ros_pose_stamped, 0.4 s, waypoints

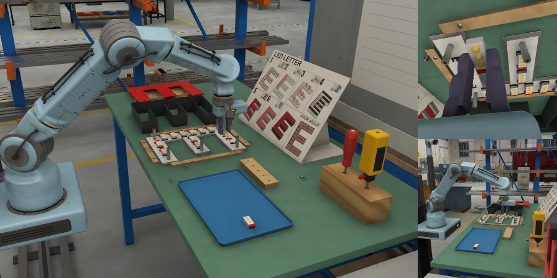R 629 -63 96, 0 0 -100, -100 -2 0, 14. Base. Camera 124 -1144 622, 35 83 -42, 92 -39 1
pose: {position: {x: 0.6294, y: -0.0626, z: 0.0964}, orientation: {x: 0.714, y: -0.700, z: 0.003, w: 0.000}}
gripper: {position: 0.0145}
base: {forward: 0.0000, left: 0.0000, turn_left: 0.000}

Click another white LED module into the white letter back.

pose: {position: {x: 0.6856, y: 0.0678, z: 0.0930}, orientation: {x: 0.708, y: -0.706, z: 0.005, w: -0.004}}
gripper: {position: 0.0000}
base: {forward: 0.0000, left: 0.0001, turn_left: 0.000}
